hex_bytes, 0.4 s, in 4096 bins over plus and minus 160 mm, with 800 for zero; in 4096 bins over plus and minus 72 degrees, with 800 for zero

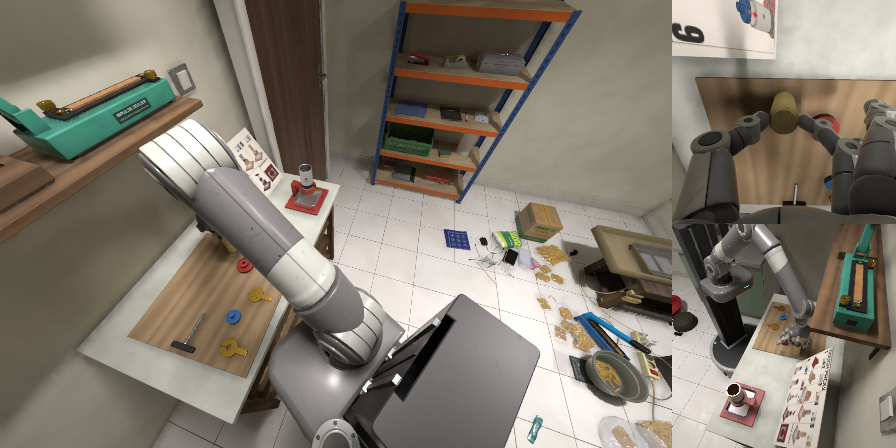R -431 729 501, -1 100 0, 95 1 -30, 38, tips 0 -32 176, 30 109 169, 0 29 178, -30 109 169. Base. Camera 1627, 0 79 61, 100 0 0

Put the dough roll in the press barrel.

A899575DA7FE7F679CDAE8008008008007AE8318008008008007CE821800800800
